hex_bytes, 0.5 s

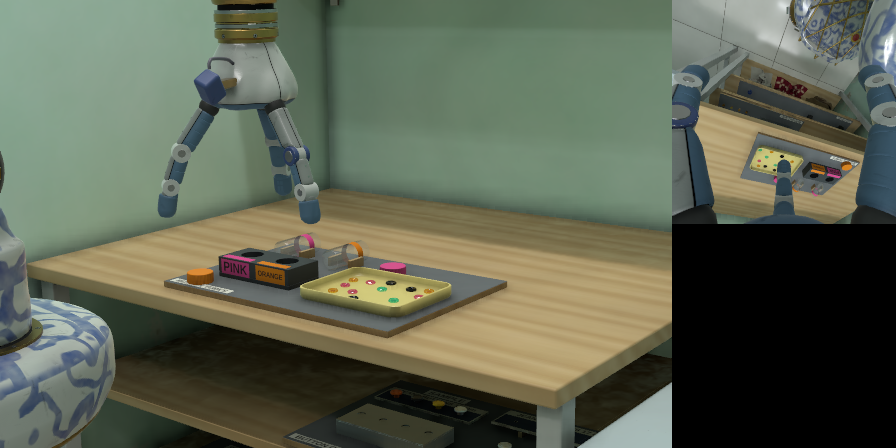R -85 207 1054, 0 100 0, -67 0 74, 142, tips 0 -82 147, 71 41 147, -71 41 147. Base. Camera 406, -1 22 98, 100 3 0

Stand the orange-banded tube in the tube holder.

800801800800800800000800800800800800800800800800880740800
